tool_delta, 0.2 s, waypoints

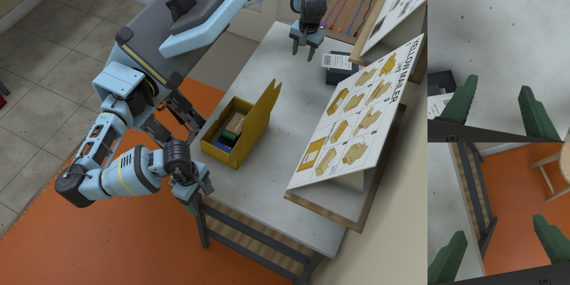R -81 996 436, 23 97 -13, -50 0 -87, 80. L 285 970 995, 0 100 0, -82 0 57, 51. Base. Camera 1951, -4 84 54, 100 4 0

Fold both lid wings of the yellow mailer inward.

R500500500500500500500 L500501500500500500500 B455472491
